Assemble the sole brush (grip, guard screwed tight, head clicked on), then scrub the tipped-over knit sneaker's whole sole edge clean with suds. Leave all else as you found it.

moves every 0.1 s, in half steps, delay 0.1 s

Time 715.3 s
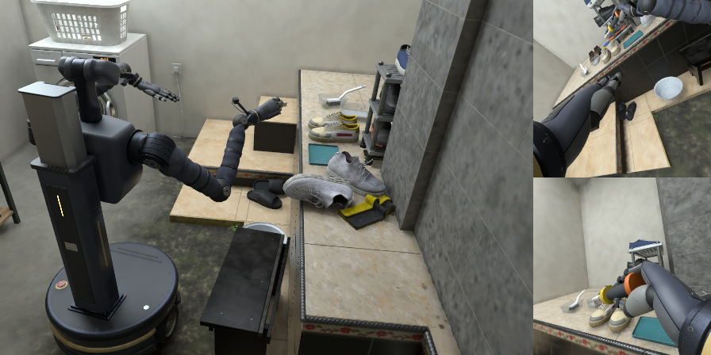C532 R521669677545531584571430488011t515533624i526563626m506554624r490543556l478541551e465725581 L378687697520598501402520492029t556396574i527356597m504347602r482355597l460377585e286680657

B506500498
B505500499
hold
hold
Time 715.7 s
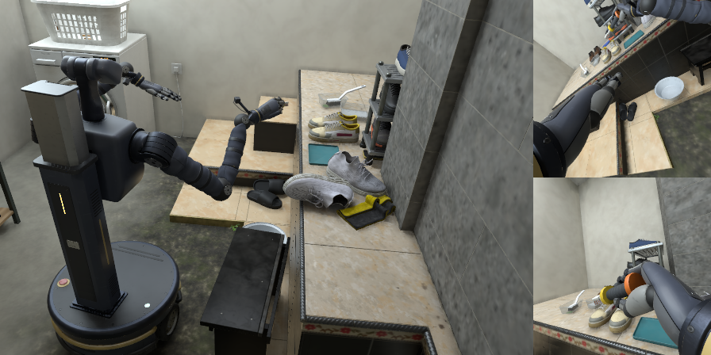C532 R522669678546531583570430487011t515533624i526563626m506554624r490543556l478541551e466725583 L380687700520598501402520493029t556396574i527356597m504347602r482355597l460377585e288680660

B501500500
B502500499
B504500499
B505500499
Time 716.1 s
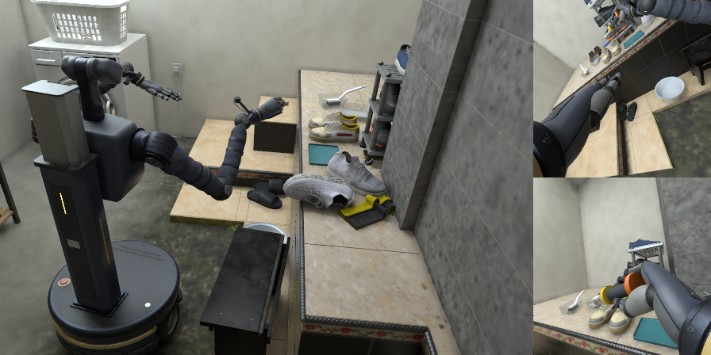C532 R522669678546531583570430487011t515533624i526563626m506554624r490543556l478541551e466725583 L380687700520598501402520493029t556396574i527356597m504347602r482355597l460377585e288680661

Rt512533484i493470485 B506500498
B507500497
B509500497
Rt507533484i496470485m500500499 B510500497
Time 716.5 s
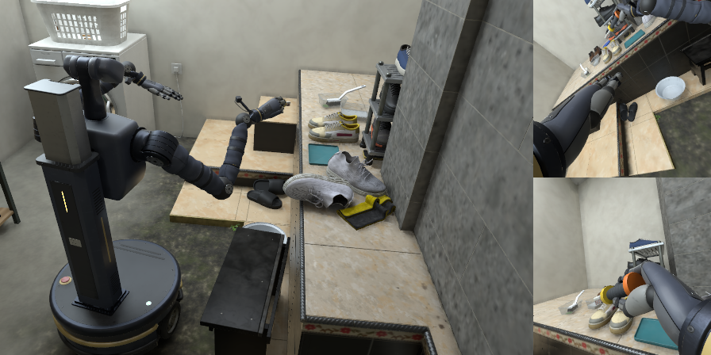C532 R524669680546531583570430487011t518532624i524564626m506553624r490543556l478541551e467725585 L382687703520598501402520494029t556396574i527356597m504347602r482355597l460377585e289680663

B510500496
Rt502533485i497469486m500502501 B510500496
B510500497
B510500497
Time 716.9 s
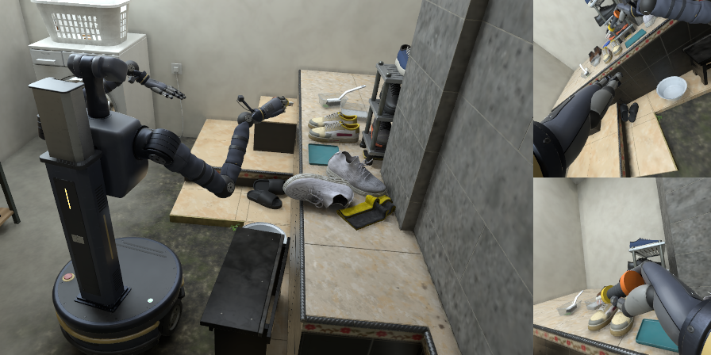C532 R526669683547531583570430486011t521532624i522565626m506552623r490543556l478541551e468725588 L384687707520598501402520494029t556396574i527356597m504347602r482355597l460377585e292680668

B509500497
B509500497
Rt505532485m500499499 B508500497
B507500497
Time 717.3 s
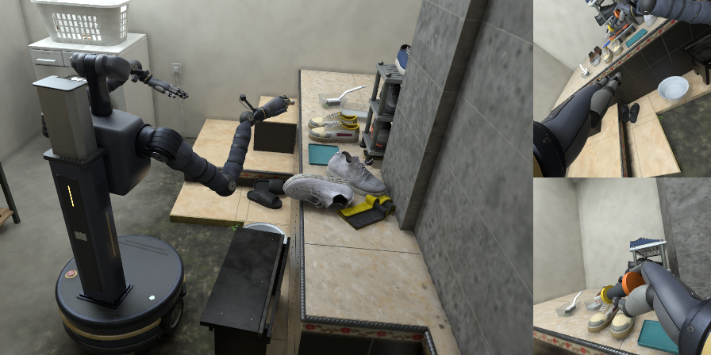C532 R528669685548531582570430485011t518533624i524565626m506553624r490543556l478541551e470725591 L387687710520598501402520495029t556396574i527356597m504347602r482355597l460377585e294680673

B506500498
B505500499
hold
hold
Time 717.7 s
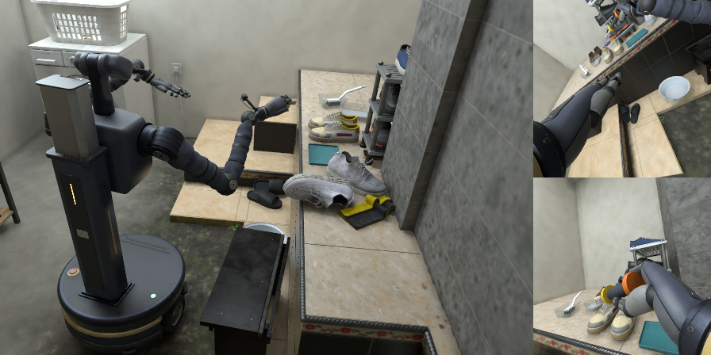C532 R530669687548531582570430485011t517533624i524565626m506553623r490543556l478541551e470725593 L389687713520598500402520496029t556396574i527356597m504347602r482355597l460377585e295680676

B501500500
B502500500
Rt505531485 B504500499
B505500498
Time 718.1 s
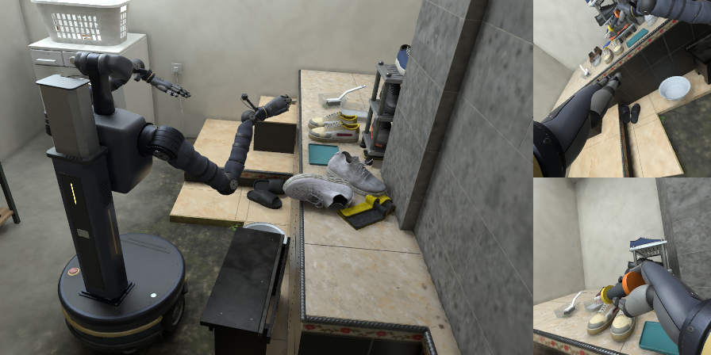C532 R530669687548531582570430485011t517533624i524565626m506553623r490543556l478541551e471725594 L389687713520598500402520496029t556396574i527356597m504347602r482355597l460377585e296680677

B506500498
B507500497
B509500497
B509500497
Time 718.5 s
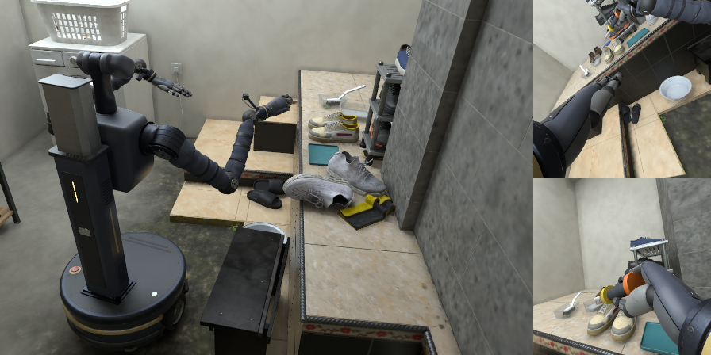C532 R532669689549531582570430484011t516533624i524564626m506554623r490543556l478541551e472725596 L390687716520598500402520497029t556396574i527356597m504347602r482355597l460377585e297680679

B510500497
B510500496
B510500496
B510500497
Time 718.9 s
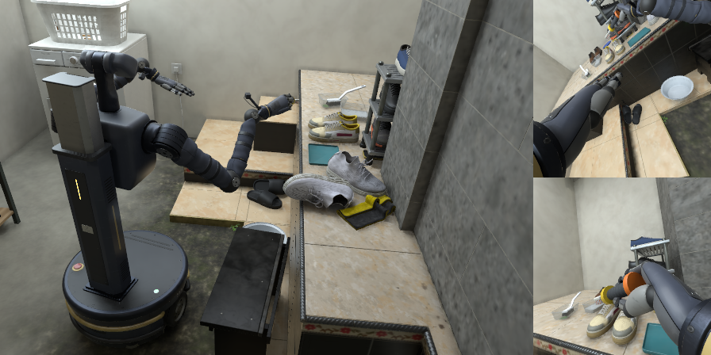C532 R534669691550531581570430484011t516533624i524564626m506554623r490543556l478541551e473725599 L393687720520598500402520498029t556396574i527356597m504347602r482355597l460377585e299680684

B510500497
B509500497
B508500497
B507500498
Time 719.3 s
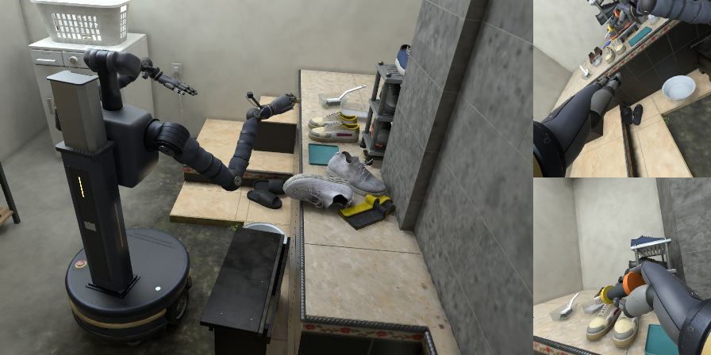C532 R537669693551531581570430483011t516533624i524564626m506554623r490543556l478541551e475725602 L396687723520598500402520499029t556396574i527356597m504347602r482355597l460377585e302680689

B506500498
Rt505531486 B504500499
B503500499
hold
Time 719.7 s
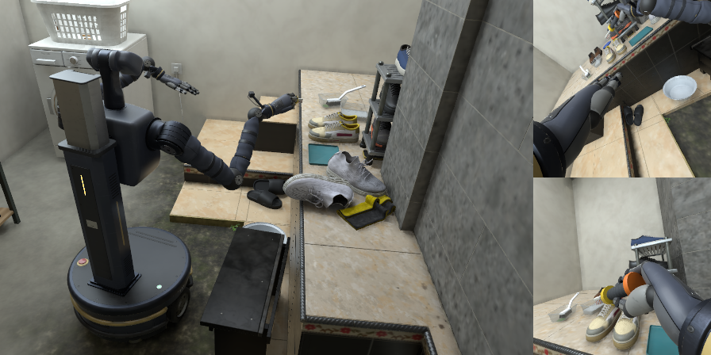C532 R538669695551531580569430483011t515533624i524564626m506554624r490543556l478541551e476725603 L398687726520598500402520499029t556396574i527356597m504347602r482355597l460377585e303680692

hold
B502500500
B504500499
B505500499
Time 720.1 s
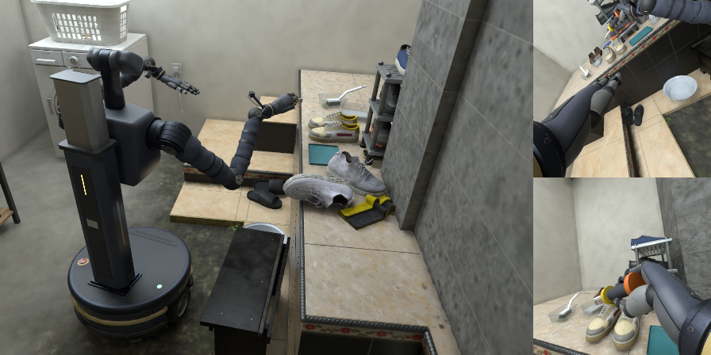C532 R539669695551531580569430482011t514533623i524564626m505554624r490543556l478541551e476725604 L398687726520598500402520499029t556396574i527356597m504347602r482355597l460377585e304680692

B506500498
B507500497
B509500497
B510500497
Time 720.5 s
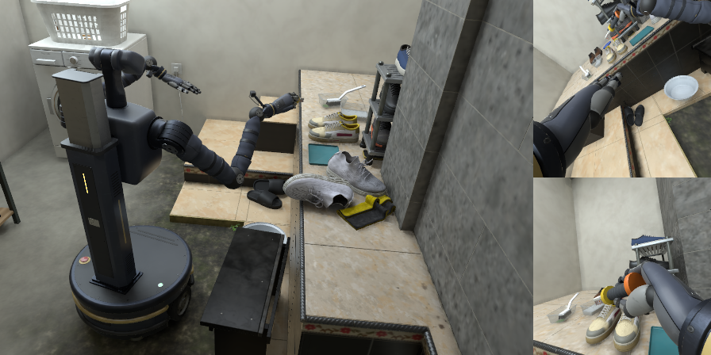C532 R540669697552531580569430482011t514533623i524564626m505554624r490543556l478541551e477725606 L400687728520598500402520500029t556396574i527356597m504347602r482355597l460377585e305680695

B510500497
Rt508531486 B510500496
B510500496
B510500497
